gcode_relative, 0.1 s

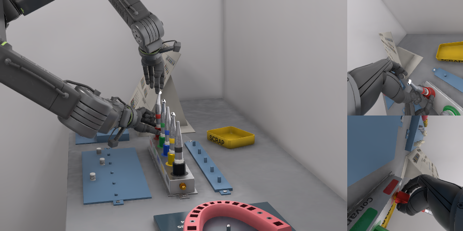R 534 163 57, 89 4 -46, -4 100 0, 26, tips 13 22 104, 20 60 105, 5 60 105, -8 35 48, -18 34 44. L 539 164 189, 0 0 -100, -24 -97 0, 47, tips 12 -10 104, 18 -69 106, 4 -69 105, -11 -69 102, -23 -72 92. Base. Camera 329 -1433 514, 15 96 -25, 99 -16 -3

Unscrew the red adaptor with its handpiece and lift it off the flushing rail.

T1 G91 G1 X0.9 Y-0.4 Z0.2 A0.0 B-0.1 C3.9 S11.1
T2 G91 G1 X0.3 Y0.0 Z7.3 A-0.1 B0.1 C-4.2 S46.9
